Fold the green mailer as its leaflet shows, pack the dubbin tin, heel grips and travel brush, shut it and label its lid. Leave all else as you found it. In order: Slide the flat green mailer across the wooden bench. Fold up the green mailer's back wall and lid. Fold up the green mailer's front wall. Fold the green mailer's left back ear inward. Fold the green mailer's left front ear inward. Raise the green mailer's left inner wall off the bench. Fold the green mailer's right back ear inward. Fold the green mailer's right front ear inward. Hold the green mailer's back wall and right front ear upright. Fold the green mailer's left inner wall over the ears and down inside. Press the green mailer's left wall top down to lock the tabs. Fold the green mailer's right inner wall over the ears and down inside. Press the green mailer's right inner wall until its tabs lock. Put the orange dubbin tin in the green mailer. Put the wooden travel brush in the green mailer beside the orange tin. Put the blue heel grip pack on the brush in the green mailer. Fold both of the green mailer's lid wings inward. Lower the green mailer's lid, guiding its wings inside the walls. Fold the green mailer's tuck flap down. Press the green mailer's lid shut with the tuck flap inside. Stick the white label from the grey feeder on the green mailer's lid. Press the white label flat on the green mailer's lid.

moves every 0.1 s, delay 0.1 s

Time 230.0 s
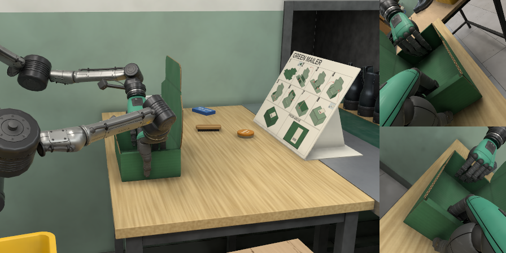C517 R471611511497600508475491597009t515534624i520559624m503558626r488558622l472558609e421564429 L458609568502600492476509597009t515466625i521442625m504441625r488441622l473441609e373563604

Rt500494500i500506501m500507500r500507500l500507500 Lt500506500i500494500m500494500r500495500l500493500
Rt500490500i500511501m500511500r500509499l500510500 Lt500511499i500489500m500489500r500490500l500489500
Ri500508501r500510499l500509500 Li500492500m500492500r500491500
Rl500508500 Lt500505500i500495500l500494500
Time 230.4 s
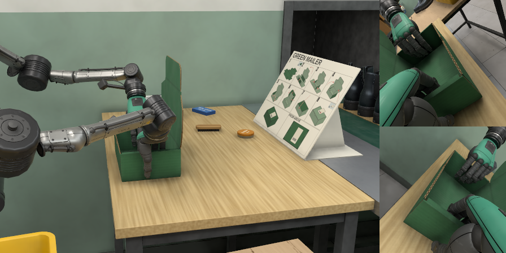C517 R471611511497600508475491597025t515527624i520567625m503567626r488566622l472567609e421564429 L458609568502600491475509597026t515473624i521433625m504433625r488433622l473432610e372563604

Rr500503500
hold
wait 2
R499496500 L500496500
R497479500500501500500e503492494 L499479500
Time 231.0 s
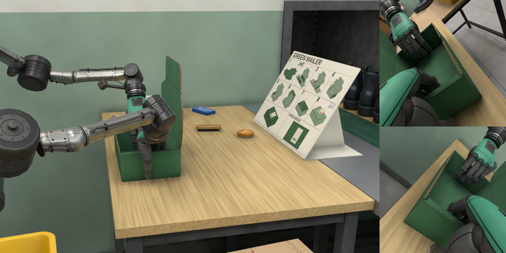C517 R471611511497600508475491597031t515524624i520569625m503570626r488570621l472573609e421564429 L458609568502600492475509597031t515476625i521430625m504431625r488430622l473428610e372563604

R496461500e505487490 L499461499499501500500
R496459499502501503500e505488492 L498459500497501501500
R498469496505501506500 L497470503494500503500
R500483493508501509500 L497484507489499505500
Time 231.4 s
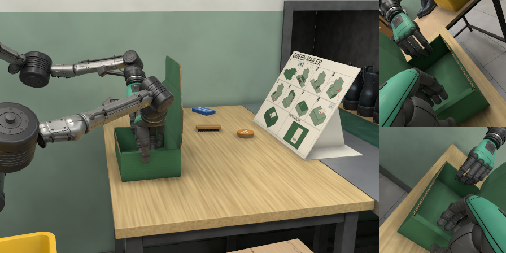C517 R470599511496599510477490597031t515524624i520569625m503570626r488570621l472573609e422560426 L457597568501599490476510597031t515476625i521430625m504431625r488430622l473428610e373560606

R500495490510501512500 L496496509485499506500
R500502490511501514500 L495502509483499507500
R500502490511501514500 L495502508485499507500
R499501494507501509500 L497501504491499504500
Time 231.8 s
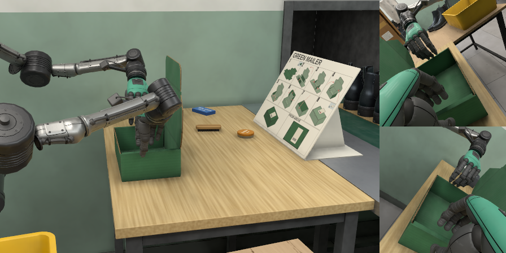C517 R470595508481595523481473595031t515524624i520569625m503570626r488570621l472573609e421561425 L456593571494595470473527593031t515476625i521430625m504431625r488430622l473428610e373560606

L499500501
R499500500 L499500500499500500500
R500500500
L500500500
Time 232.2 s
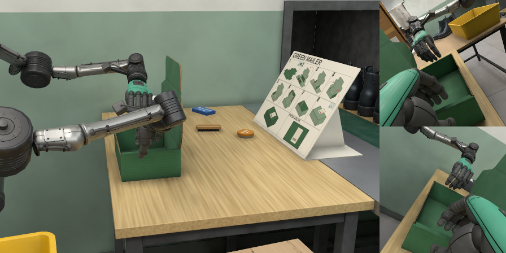C517 R469595506474592529485466593031t515524624i520569625m503570626r488570621l472573609e420562425 L455593572491592462472534590031t515476625i521430625m504431625r488430622l473428610e374561605

hold
hold
Lt505498500i501496501m500499500
Lt528486498i502477500m500488503r500495501l500499500
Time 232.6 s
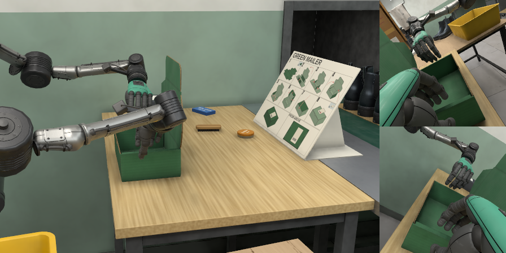C517 R469595506474592529485466593031t515524624i520569625m503570626r488570621l472573609e420562426 L455593572491592462472534590031t515476625i521430625m504431625r488430622l473428610e374561605

Lt547466485i504451491m500466503r498475502l496489499
Lt545448469i504444479m501437490r497456496l492476495
Lt519441458i504454473m501439480r496444483l490461484
Lt494453463m501457476r497458480l492466482
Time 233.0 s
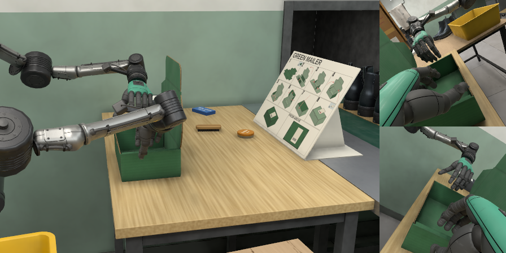C517 R469595506474592529485466593031t515524624i520569625m503570626r488570621l472573609e420562426 L455593572491592462472534590043t570434603i525374612m504378624r485393621l467409607e374561605

Lt489476480i501490490l496480486
Lt492491493i500497496m500492492r499490491l499493493
Lt493496499r500493492l499496495
Rt504502501i501505501m501501500 Lt494497499m500498498l499496495
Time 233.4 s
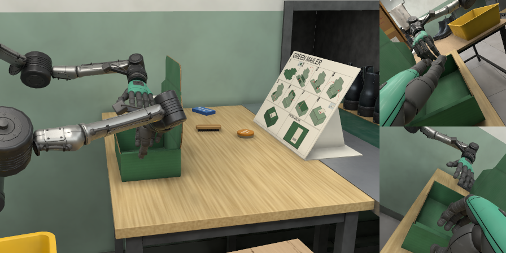C517 R469595506474592529485466593031t515524624i520569625m503570626r488570621l472573609e420562426 L455593572491592462472534590031t561399574i527357597m504348603r482359602l461381590e374561605

Rt528515498i502523500m500512503r500505501l500501500 Lt496498500
Rt547535485i503546492m500542502r498523502l497508499 Ll500498498
Rt545552468i505561475m500560492r497546496l492527493
Rt518558457i504545475m501563474r496556484l489541483
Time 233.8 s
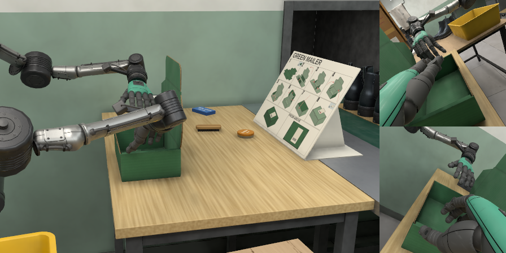C517 R469595506474592529485466593043t564557610i524618617m504612628r486597623l469585608e420562426 L455593572491592462472534590029t556396574i527357596m504347602r483355597l460377585e374561605

Rt494547464i502520485m501539476r497546476l492534482 Lt501500500
Rt487526480i501509491
Rm500506494r499511489l499507493 Lt499500500
Rt494503500l499505494 Lt497499500
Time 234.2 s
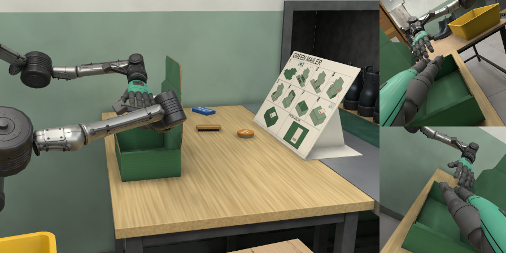C517 R469595506474592529485466593029t560602575i526641599m504651604r483642601l461618590e420562426 L455593572491592462472534590030t557396574i527357596m504347602r483355597l460377585e374561605

R500509500 L500509500t496499500e501498500
R501525500t498501500 L501525500t499500500e503501496
R501536501l500501499 L502536500t502501500
R502539501 L503539500
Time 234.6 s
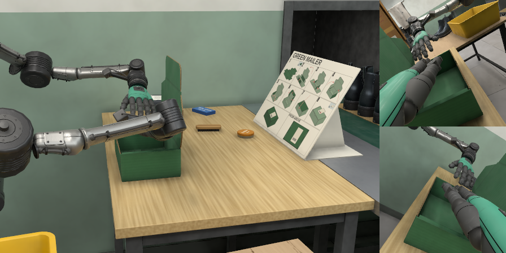C517 R469602506473592529485466593029t556604575i527643597m504653602r482644598l460622585e420563427 L455600572491592462472534590029t554396574i527357596m504347602r483355597l460377585e374560604

R502532501 L502532500t501500500
R500522500 L501521500501501500500
R500514500t501500500 L500513500
R500510500 L500509500
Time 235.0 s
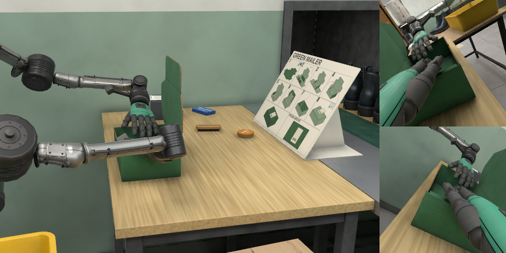C517 R470613507474592529485466593029t556604575i527643597m504653602r482644598l460623584e419567431 L456612572491592462472534590029t556396574i527357596m504347602r483355597l461377585e377562600

R499512499t499500500 L499511500
R499515499t497501500l499499502 L499514501l499502502
R499516499t499500500l499497504 L499515501l499502502
Rt499500501l499497504 Ll499503504
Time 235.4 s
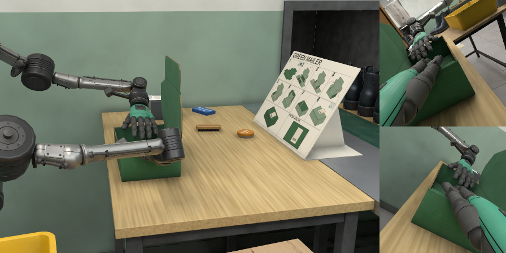C517 R470615507476592531484465592029t556604574i527643597m504653602r482644598l460627580e419567432 L456613572493592462474535590029t556396573i527357596m504347602r483355597l460375582e378562598

R499508498 L499506501l500504505
R499497498l499496505 L499496501t500501502l500504506
R499484498l500495506 L499482501t500501502l499503504
R499469499t501499500l500495506 L499468500500499503500l499503504
